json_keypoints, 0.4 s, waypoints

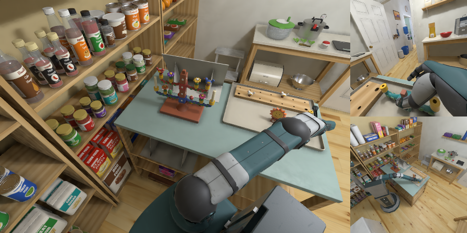R -66 -844 86, 43 -67 -61, -84 -54 0, 36, tips 15 12 124, 15 81 125, 7 44 74. Base. Head -40 49. Camera 0 122 776, 50 -43 -75, -64 -76 0
{"arm": {"points": [-117.5, -763.7, 159.3, -42.9, -828.9, 86.1, -89.8, -858.9, 86.2], "thumb": [15.0, 11.7, 124.4], "index": [15.2, 80.9, 125.3], "middle": [6.6, 43.7, 74.4]}, "base": [0.0, 0.0, 0.000], "head": [-0.700, 0.850]}

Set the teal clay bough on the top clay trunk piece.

{"arm": {"points": [-118.6, -764.3, 154.3, -43.8, -829.7, 81.3, -91.2, -859.9, 81.4], "thumb": [14.9, 11.8, 124.4], "index": [15.2, 80.4, 125.4], "middle": [6.6, 43.7, 74.5]}}
